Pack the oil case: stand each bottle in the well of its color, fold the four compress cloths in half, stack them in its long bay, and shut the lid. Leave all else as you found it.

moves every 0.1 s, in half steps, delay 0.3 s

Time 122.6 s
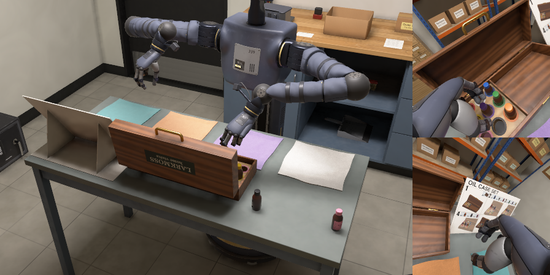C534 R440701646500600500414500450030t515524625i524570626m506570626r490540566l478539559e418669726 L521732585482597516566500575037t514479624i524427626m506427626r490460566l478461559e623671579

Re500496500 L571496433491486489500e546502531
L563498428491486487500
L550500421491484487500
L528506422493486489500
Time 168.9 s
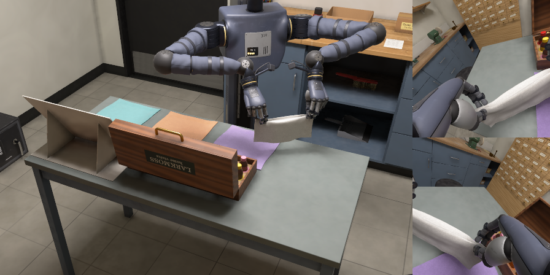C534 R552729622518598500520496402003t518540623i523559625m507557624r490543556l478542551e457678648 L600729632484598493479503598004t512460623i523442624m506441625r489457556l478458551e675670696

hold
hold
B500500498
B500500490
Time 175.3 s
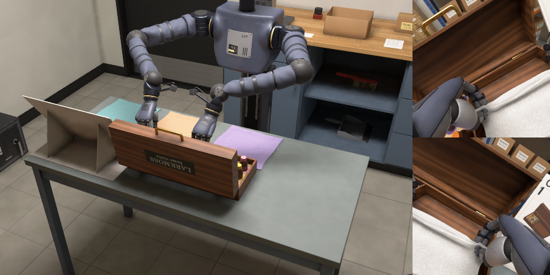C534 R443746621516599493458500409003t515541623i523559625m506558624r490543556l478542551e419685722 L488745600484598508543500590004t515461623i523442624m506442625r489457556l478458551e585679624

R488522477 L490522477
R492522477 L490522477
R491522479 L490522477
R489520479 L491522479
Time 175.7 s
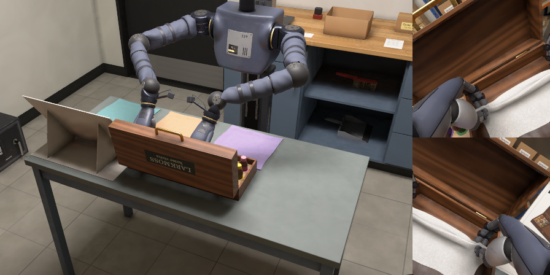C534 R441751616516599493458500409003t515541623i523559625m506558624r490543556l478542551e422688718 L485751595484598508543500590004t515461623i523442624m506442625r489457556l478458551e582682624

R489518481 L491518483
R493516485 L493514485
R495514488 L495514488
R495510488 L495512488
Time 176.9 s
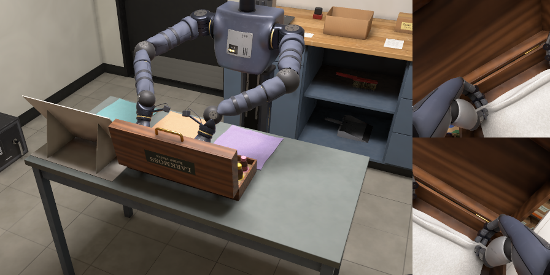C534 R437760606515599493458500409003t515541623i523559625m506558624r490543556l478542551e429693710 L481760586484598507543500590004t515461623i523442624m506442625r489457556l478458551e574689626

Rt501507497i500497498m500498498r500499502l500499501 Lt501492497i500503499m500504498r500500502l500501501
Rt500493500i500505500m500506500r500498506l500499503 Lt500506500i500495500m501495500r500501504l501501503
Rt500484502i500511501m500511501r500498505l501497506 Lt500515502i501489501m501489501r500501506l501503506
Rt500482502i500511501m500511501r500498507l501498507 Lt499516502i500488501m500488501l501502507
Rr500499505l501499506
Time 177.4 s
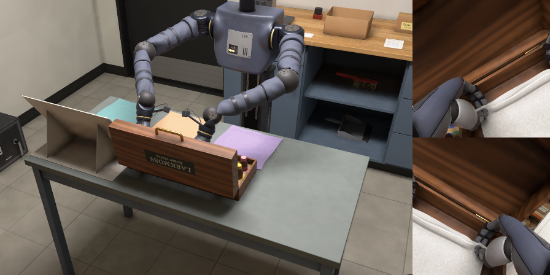C534 R437760606515599493458500409003t515540623i523559625m506558624r490543556l478542551e429693710 L481760586484598508543500590004t515461623i523442625m506441625r489457556l478458551e574689626

Rt500495500l500500505 Lt500505500i500497500m500496500r500500502
Rm500504501 Lt500501500r500500502
Rm500504501l500500502 Ll500500501
Lm500497500r500500502
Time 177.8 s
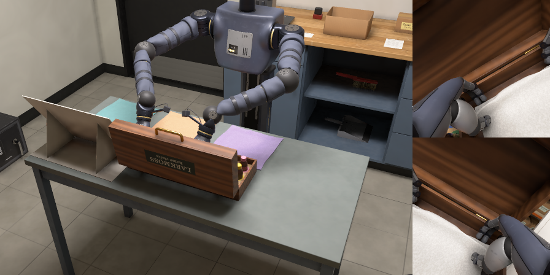C534 R437760606515599493458500409030t515524624i523570625m506568624r490540564l479539558e429693710 L481760586484598507543500590030t515476625i523430626m506431625r490458562l479461558e574689626

Rm500504501
Rm500505501 Lr500501501
Rl501500500 Lm500496501
Rl501501499 Lr500501501
hold
Rm501505501
R496498498500500498500l500500499 L500500498m500496501
R496492498 L500496498500498500500
R496486498 L500488498e498486498
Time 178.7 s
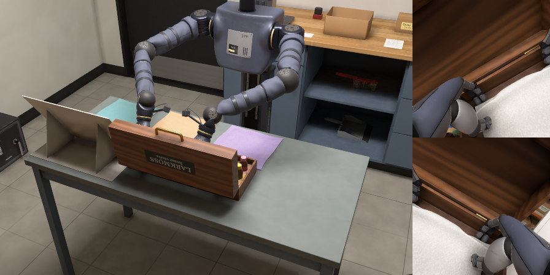C534 R437760607515599493458500409032t515523624i524571625m506569625r490540566l479540561e429693710 L481760586484599507543500590032t515477625i524429625m506430625r490460566l478461560e574689626

R498480498m500504500 L498482498
R500474500 L498476500
R502468500m499502500 L500472502m500501500
R502464502m499498500 L502464502m500502499
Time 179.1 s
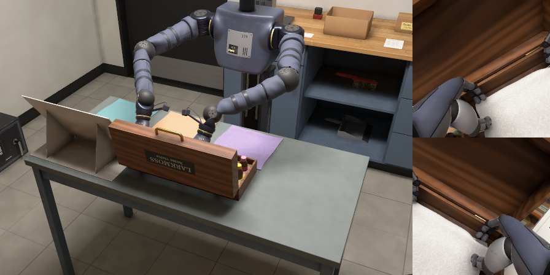C534 R437758607516598493457500410034t515523624i524571625m507572626r490540566l479539560e428693710 L481758586484599507542500591033t515477625i524429625m506428626r490460566l478461560e574688626

R502458502m500496499 L502458502m500503499
R502452504 L504452506
R505448510t500495500i500505500m500504500 L505450510t500504500i500496500m500497500
R515452521t500489500i500511500m500511500 L511450519t500512500i500488500m500488500e522468496
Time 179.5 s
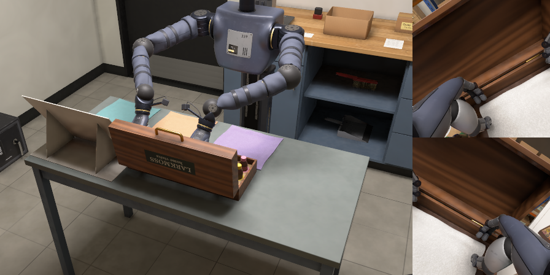C534 R437751607516598493458500409035t515523624i524571625m506573626r490540566l479539560e427690711 L481751586484598507542500591033t515477625i524429625m506428625r490460566l478461560e575684625

R520454529 L518456529i500489500m500489500
R523462538t500493500 L525462538
R527468542 L527468542
R525472538i500501500 L525472538
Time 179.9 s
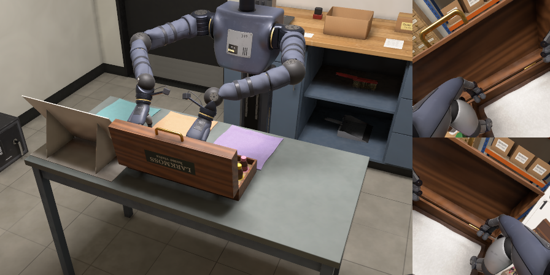C534 R439741610516598493457500409047t515516624i524578625m506578625r490540566l479539560e424684714 L483741589484599507542500591047t515484625i524422625m506422625r490460566l478461560e578679625

R522476534 L522476534e528480500
R518482527 L518480527e520478501
R515484521 L514484523
R509488515 L509488515
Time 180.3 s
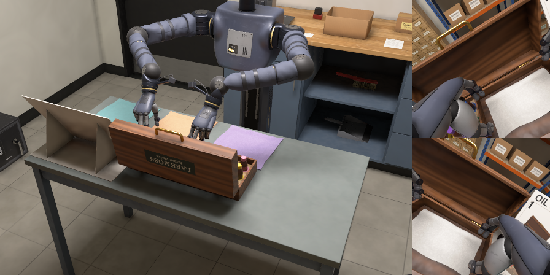C534 R444734618516598492457500410055t515512624i524582625m507582625r490540566l479539560e420680720 L488734597484599507542501591056t515489625i524418625m506418625r490460566l478461560e586674624

R505492508 L505492508
hold
hold
R500500500
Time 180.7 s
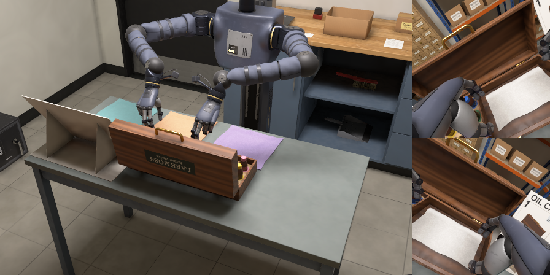C534 R447731622516598492458500409056t515511624i524582625m507582625r490540566l479539560e418679723 L491731602484599507542500591056t515489625i524418625m506418625r490460566l478461560e589671624

hold
R502500502
R506500502 L504500502
R512502503 L510500505500502500500
R520502505 L518500507
R529502510 L528502508
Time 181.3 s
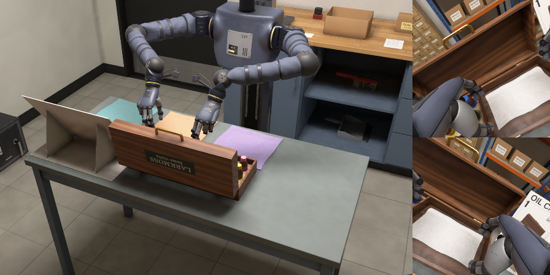C534 R447731623516598493458500409056t515511624i524582625m507582625r490540566l479539560e418678723 L491731602484599507542500591056t515489625i524418625m506418625r490460566l478461560e590671624

R539502513 L537502511
R547504515 L545502513500502502500
R555504518500502500500 L555504516
R565504521498502500500 L563506519
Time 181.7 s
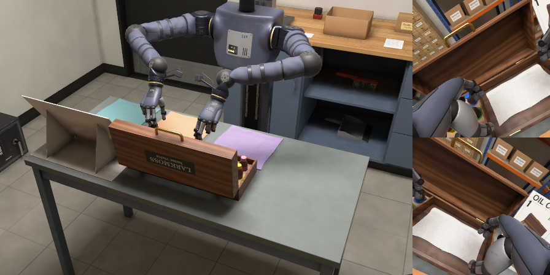C534 R451731624516598493458500409056t515511624i524582625m507582625r490540566l479539560e418678723 L495731603484599507543500590056t515489625i524418625m506418625r490460566l478461560e594671624

R573504523 L571506521498502500500
R574506525500502502500e512496473 L575506521e571496519
R576506525500502502500 L575506523e575496523
R577508523498502500500 L575506523500502500500
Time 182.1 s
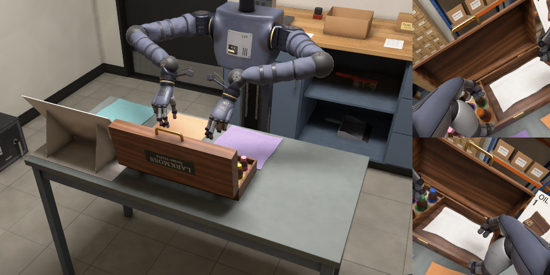C534 R462732628516598492457499410056t515511624i524582625m507582625r490540566l479539560e420679721 L506732606483598507543501590056t515489625i524418625m506418625r490460566l478461560e606672626

R574512525 L575512523
R574514525 L573516523500502500500
R574522525500502502500 L571522523500502500500
R570528525 L569526523500502500500
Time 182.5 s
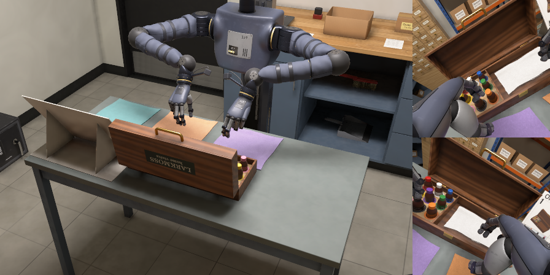C534 R479733633515598490455498411056t515511624i524582625m507582625r490540566l479539560e423679715 L522733611483598506545502589056t515489625i524418625m506418625r490460566l478461560e622673631

R566532525 L565532523500502500500e559512540
R560536524500502500500 L559536520500502500500
R553540522 L551540520
R547544521 L547544519500502500500
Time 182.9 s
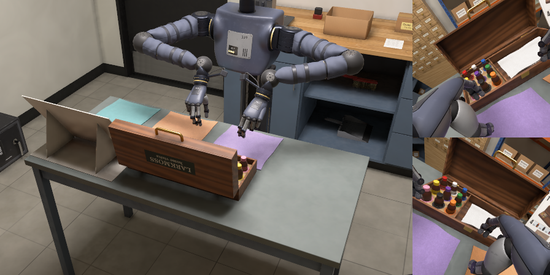C534 R495738638514598490454497411056t515511624i524582625m507582625r490540566l479539560e429682707 L538738616483598505546503589056t515489625i524418625m506418625r490460566l478461560e637677639

R543540517 L541540517
R541538517500502500500 L537536515
R535536517 L533536514500502500500
R529536512 L529538512
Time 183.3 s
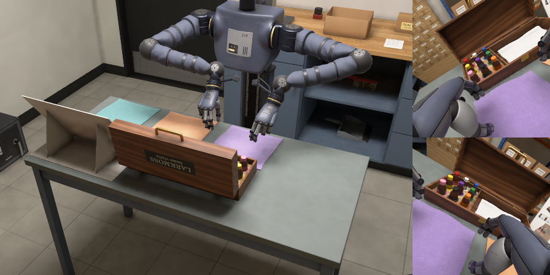C534 R506746643514598489454497411056t515511624i524582625m507582625r490540566l479539560e437688701 L549746620483598505547503588056t515489625i524418625m506418625r490460566l478461560e648679648

R519538509 L522536508
R514536507 L514536505
R508534505 L508534505
R504530502 L504532502
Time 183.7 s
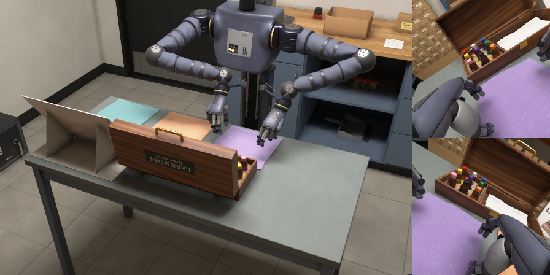C534 R514754646514598489453497412056t515511624i524582625m507582625r490540566l479539560e443694697 L557754623483598505548504588056t515489625i524418625m506418625r490460566l478461560e653681653

R500526500 L500526500
R500524500 L500522500
R500520500 L500518500
R500514500 L500516500
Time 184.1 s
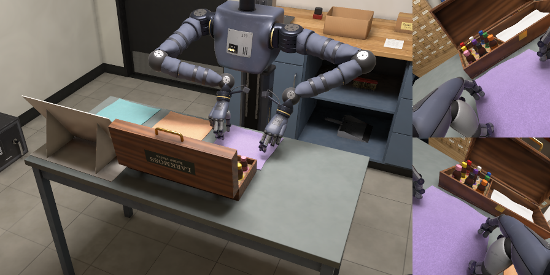C534 R516762647514598489453497412056t515511624i524582625m507582625r490540566l479539560e445698696 L559762624483598505548504588056t515489625i524418625m506418625r490460566l478461560e653682653

R500510500 L500510502
R500506502 L500506502
hold
R500502500
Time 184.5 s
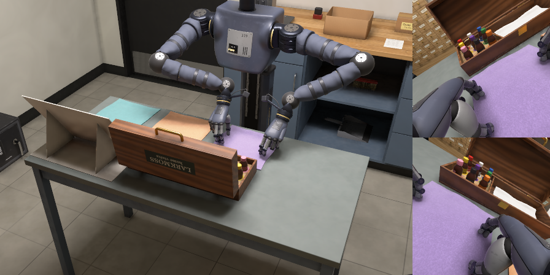C534 R516766647514598489453497412056t515511624i524582625m507582625r490540566l479539560e446700697 L559766624483598505548504588056t515489625i524418625m506418625r490460566l478461560e651684652

L500502500
hold
Rt499499501 Lt501501499
R500502500m499500501 L500504500
R500504500t499502500i500497500m500497500 Lt501497500i500503500m500503500
Rt500508499i500496500l500500499 Lt501492500r500500499l501500499
Rt501516498i500493500m500493499r500500497l500500497 Lt501484499i500506500m500506499r500500497l501500498
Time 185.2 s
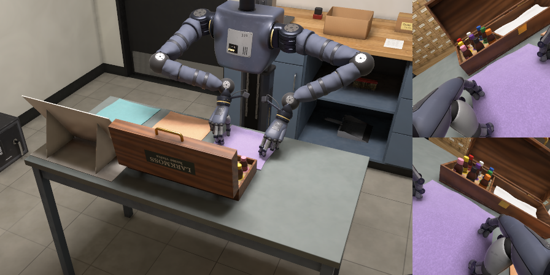C534 R516767647514598489453497412055t515512624i524582625m507582625r490540566l479539560e446701697 L559767624483598505548504588056t515489624i524418625m506418625r490460566l478461560e651684651

Rt501522497i499491499m500490498 Lt501478497i499508499m500510498l501500497
Rt501520497i499491499m499489498r500500497 Lt501479497i499509499m500510498r500500497
Rt500512498i500493499m500491499r500500497l501500498 Li499508499m500509499r500500497l501499497
Rt500502500l501501498 Lt500496500
